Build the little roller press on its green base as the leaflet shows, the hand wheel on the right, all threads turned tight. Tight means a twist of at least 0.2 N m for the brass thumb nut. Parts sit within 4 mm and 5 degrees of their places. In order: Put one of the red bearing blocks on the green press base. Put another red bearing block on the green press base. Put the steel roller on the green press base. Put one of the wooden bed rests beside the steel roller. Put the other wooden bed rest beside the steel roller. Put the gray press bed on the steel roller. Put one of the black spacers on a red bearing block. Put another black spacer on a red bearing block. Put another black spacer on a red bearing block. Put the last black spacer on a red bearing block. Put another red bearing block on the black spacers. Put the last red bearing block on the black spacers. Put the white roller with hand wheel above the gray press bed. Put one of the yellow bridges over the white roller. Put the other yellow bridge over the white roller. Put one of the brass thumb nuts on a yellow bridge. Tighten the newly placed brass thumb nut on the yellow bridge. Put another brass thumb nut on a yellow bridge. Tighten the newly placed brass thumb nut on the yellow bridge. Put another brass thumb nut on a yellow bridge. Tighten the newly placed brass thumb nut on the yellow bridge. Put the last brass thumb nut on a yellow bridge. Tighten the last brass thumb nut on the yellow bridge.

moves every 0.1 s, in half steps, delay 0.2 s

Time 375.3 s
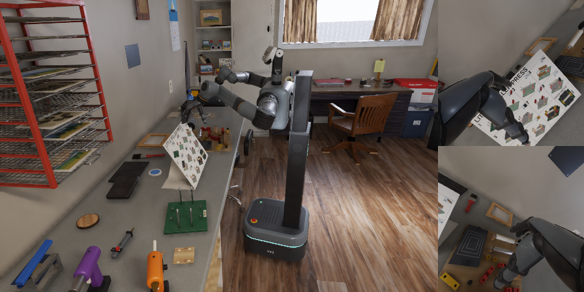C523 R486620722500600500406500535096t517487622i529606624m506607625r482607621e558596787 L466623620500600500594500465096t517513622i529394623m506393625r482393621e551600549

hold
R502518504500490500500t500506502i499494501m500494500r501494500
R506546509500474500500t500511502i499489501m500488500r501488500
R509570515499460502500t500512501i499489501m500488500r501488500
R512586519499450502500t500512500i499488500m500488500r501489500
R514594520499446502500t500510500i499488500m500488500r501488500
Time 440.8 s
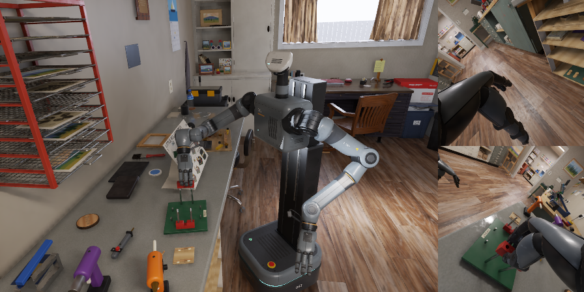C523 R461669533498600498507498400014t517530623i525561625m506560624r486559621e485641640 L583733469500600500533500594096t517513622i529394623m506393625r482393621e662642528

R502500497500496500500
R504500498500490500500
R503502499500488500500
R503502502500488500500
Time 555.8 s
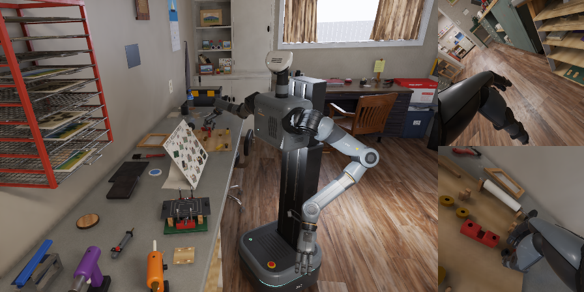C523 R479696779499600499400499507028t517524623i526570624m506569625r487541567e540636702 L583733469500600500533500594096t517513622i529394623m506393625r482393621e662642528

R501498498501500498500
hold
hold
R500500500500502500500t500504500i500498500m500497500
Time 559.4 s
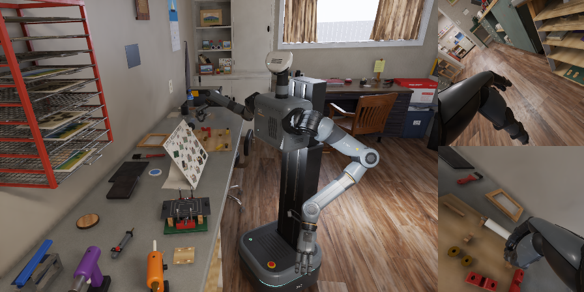C523 R461665756501600499400501504006t517536623i525559624m506558625r486542557e548640701 L583733469500600500533500594096t517513622i529394623m506393625r482393621e662642527

R446436401497496498500
R447438402497496498500
R448442400497496498500
R451444395497494501500
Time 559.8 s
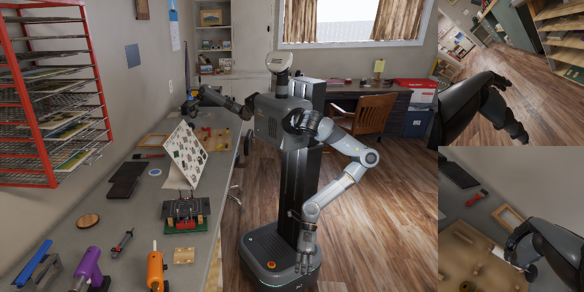C523 R449651735502600498400502502006t518536623i525559623m506558625r486542557e543639701 L583733469500600500533500594096t517513622i529394623m506393625r482393621e662642527

R452444394497494501500
R456446391497496498500
R459450391497496498500e457468502
R460454389498496499500t499512496i500496499
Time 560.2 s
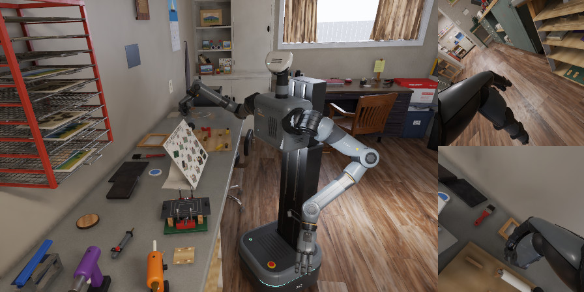C523 R436637709504600497400504498006t518536622i525558623m506558625r486542557e534635701 L583733469500600500533500594096t517513622i529394623m506393625r482393621e662642527

R464456387498496499500
R468458384
R470460381497496501500
R474464381497496501500
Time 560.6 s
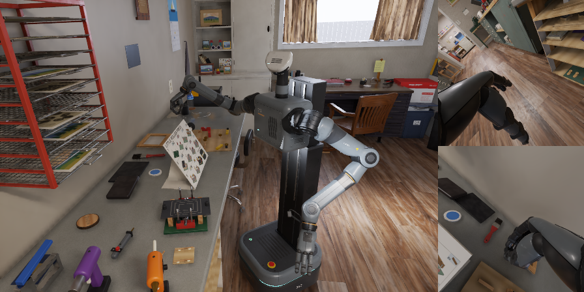C523 R429628687505600496400505496005t517536622i525558623m506558625r486542557e524627701 L583733469500600500533500594096t517513622i529394623m506393625r482393621e662642527

R478468379e457452490
R482474376497498501500e456446487
R486476374497496501500e454438484
R488480373i500497499m500490495e452436478
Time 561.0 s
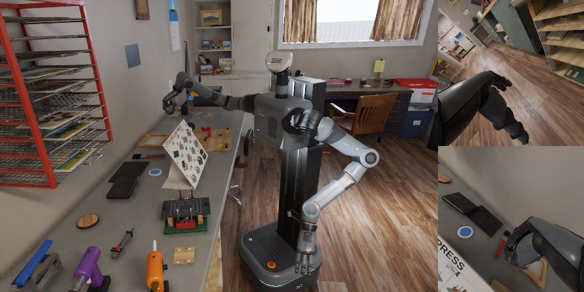C523 R423620660505600496400505494006t517536622i525558623m506558625r486542557e513616699 L583733469500600500533500594096t517513622i529394623m506393625r482393621e662642528

R494484372e451444470
R498488372497498501500e443466458
R500492369e435492446
R506500368499498502500e428516430
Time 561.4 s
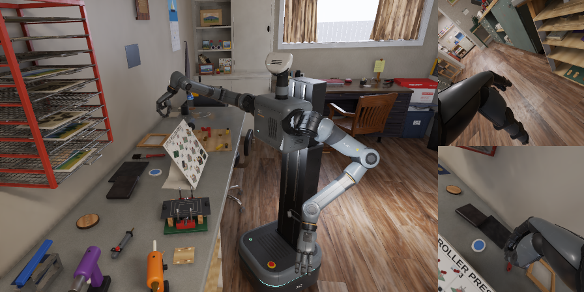C523 R421616633506600496400506493006t517536623i525558623m506558625r486542557e502604692 L583733469500600500533500594096t517513622i529394623m506393625r482393621e662642527

R510502368
R516506369499498502500
R522514373499498502500
R525516375501498503500
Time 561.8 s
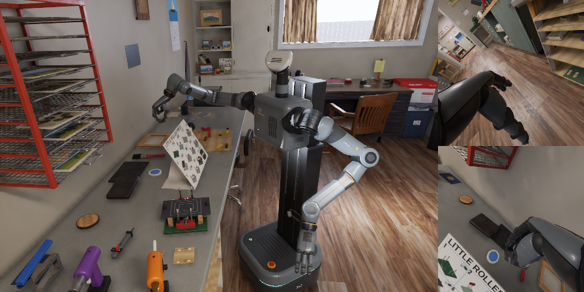C523 R422617601506600496400505492007t517536623i525559624m506558625r486542557e487608675 L583733469500600500533500594096t517513622i529394623m506393625r482393621e662642528

R528522377
R532526379501500503500
R536530379
R539534383e482510411
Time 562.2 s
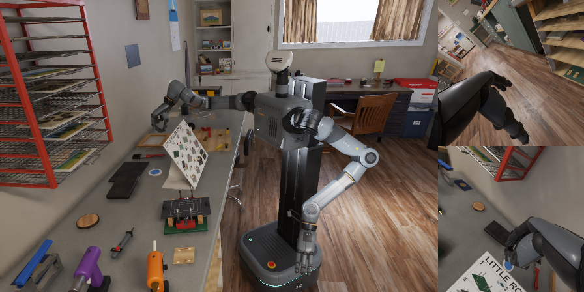C523 R427621577505600496400504492007t517535623i525560624m506558625r486542557e477612655 L583733469500600500533500594096t517513622i529394623m506393625r482393621e662642528

R542540385501500503500e488506413
R544542389
R548544391501500503500
R549550394
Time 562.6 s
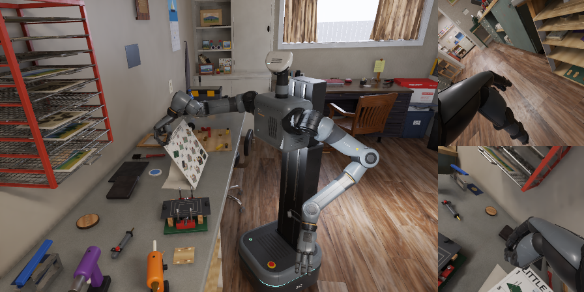C523 R435629551503600498400503492007t517535623i525560624m506558625r486542557e474614635 L583733469500600500533500594096t517513622i529394623m506393625r482393621e662642527

R552554396501502503500
R554556400e522512415
R555560402498500503500e526510420
R554562404e533512419
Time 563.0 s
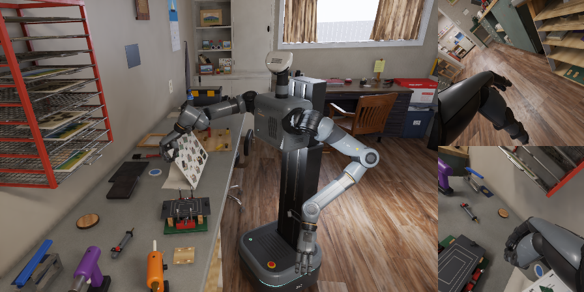C523 R446641527502600499400502493007t517535623i525560624m506558625r486542557e478617615 L583733469500600500533500594096t517513622i529394623m506393625r482393621e662642527

R557564406499500502500e542514416
R557568411501500503500e550516418
R556570417e553512425
R546566432
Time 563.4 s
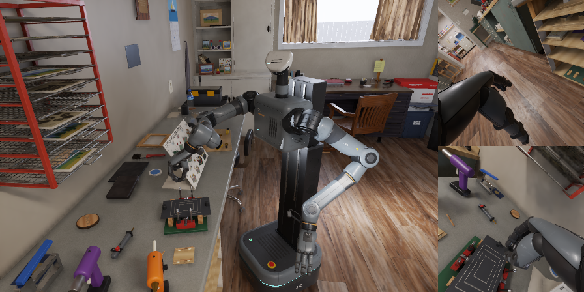C523 R458654506501600500400501494007t517535623i525560624m506558625r486542557e487620596 L583733469500600500533500594096t517513622i529394623m506393625r482393621e662642527

R535558451
R518534474498498499500t501512496i500494498
R504512493
hold
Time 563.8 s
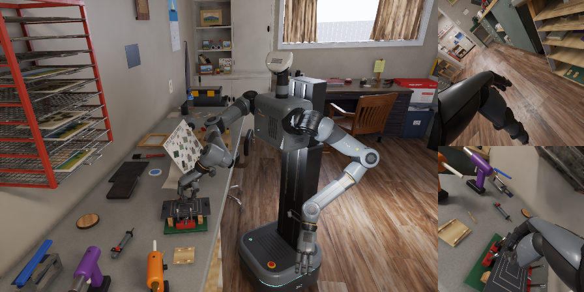C523 R467668492500600500400500493007t517535623i525560624m506558625r486542557e496622585 L583733469500600500533500594096t517513622i529394623m506393625r482393621e662642527

hold
hold
hold
hold
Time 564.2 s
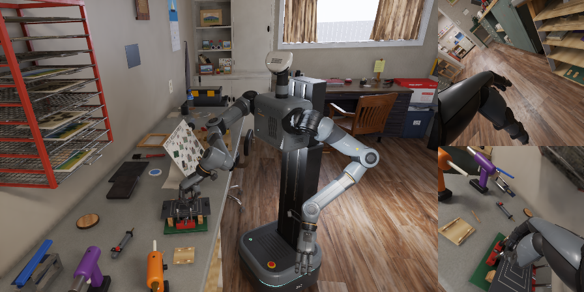C523 R467669492500600499400500493007t517535623i525560624m506558625r486542557e496622585 L583733469500600500533500594096t517513622i529394623m506393625r482393621e662642527

R498502499
R497506498
R498508499
R500510500
R500510500
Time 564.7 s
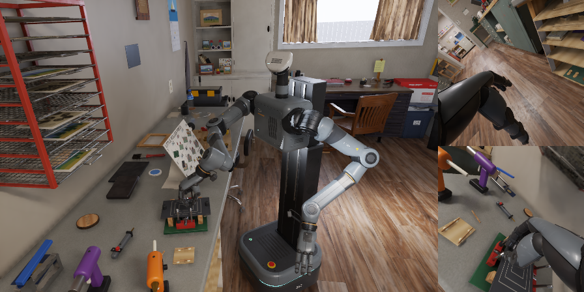C523 R466670491500600499400500493007t517535623i525560624m506558625r486542557e496623585 L583733469500600500533500594096t517513622i529394623m506393625r482393621e662642527

R500510500
R500508500
R500506500
R502504501
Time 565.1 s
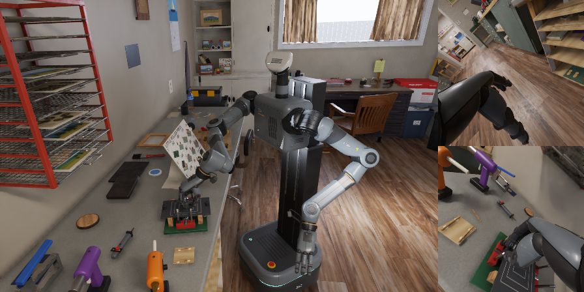C523 R466672491500600499400500493007t517535623i525560624m506558625r486542557e497623585 L583733469500600500533500594096t517513622i529394623m506393625r482393621e662642527

R502506501
R500508500
R500510500
R500510500
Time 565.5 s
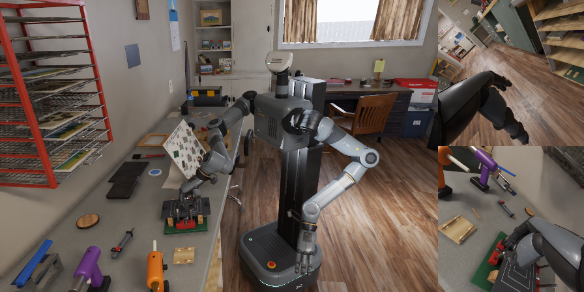C523 R467673491500600499400500493007t517535623i525560624m506558625r486542557e497624585 L583733469500600500533500594096t517513622i529394623m506393625r482393621e662642527

R500510500
R500510500
R500510500
R500510500
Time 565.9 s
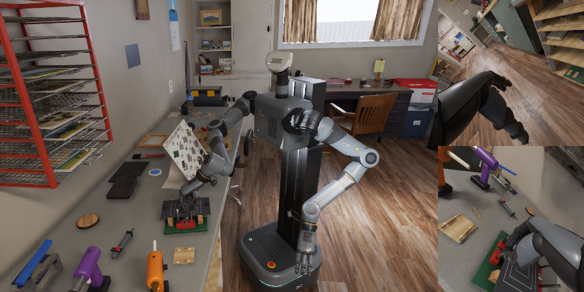C523 R467676491500600499400500493007t517535623i525560624m506558625r486542557e497625585 L583733469500600500533500594096t517513622i529394623m506393625r482393621e662642527

R500508500
R500500500
hold
hold
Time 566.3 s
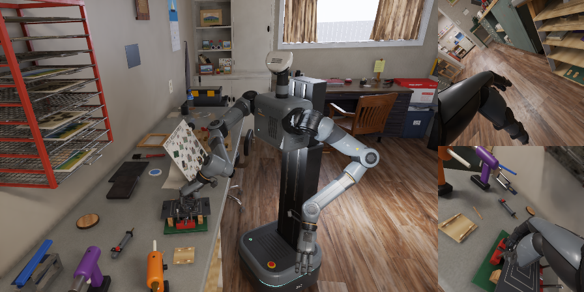C523 R467676491500600499400500493007t517535623i525560624m506558624r486542557e498625585 L583733469500600500533500594096t517513622i529394623m506393625r482393621e662642527

hold
hold
hold
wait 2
R499502502
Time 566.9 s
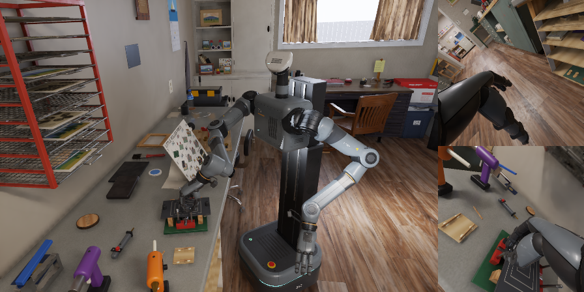C523 R466676491500600499400500493007t517535623i525560624m506558624r486542557e498625585 L583733469500600500533500594096t517513622i529394623m506393625r482393621e662642527

hold
R500502500
hold
R502502501
R501502503
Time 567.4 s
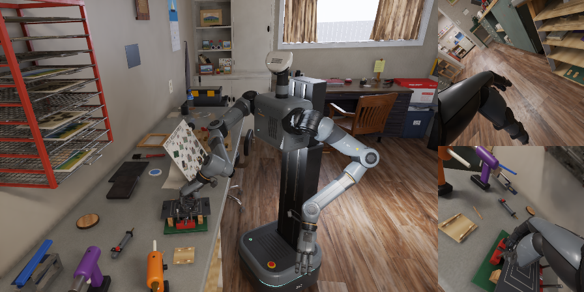C523 R467676491500600499400500493007t517535623i525560624m506558624r486542557e498625585 L583733469500600500533500594096t517513622i529394623m506393625r482393621e662642527

R498502503
hold
R498502499
hold
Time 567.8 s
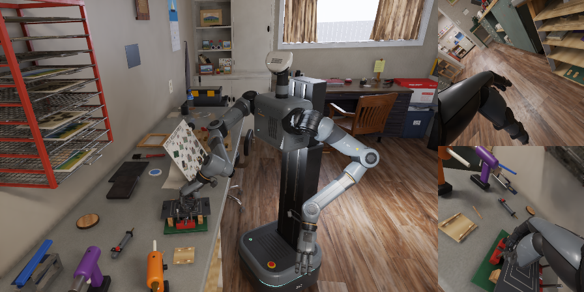C523 R466676492500600499400500493007t517535623i525560624m506558624r486542557e497626585 L583733469500600500533500594096t517513622i529394623m506393625r482393621e662642527

R499500497
hold
R501502498
R502502501
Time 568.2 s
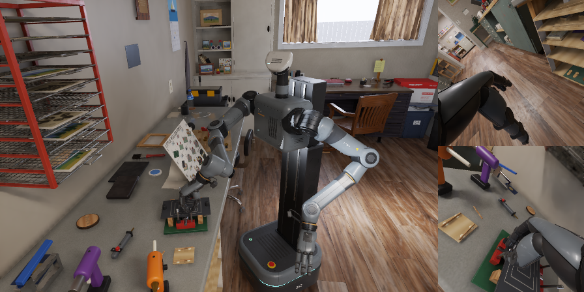C523 R466677491500600500400500493007t517535623i525560624m506558624r486542557e498626585 L583733469500600500533500594096t517513622i529394623m506393625r482393621e662642527

R502504501
R501504503
hold
R499502502
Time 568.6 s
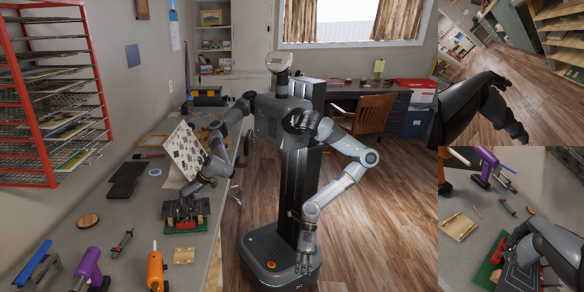C523 R467677492500600499400500493007t517535623i525560624m506558624r486542557e498626585 L583733469500600500533500594096t517513622i529394623m506393625r482393621e662642527

R497502501
R498502499
R498502499
R500502500
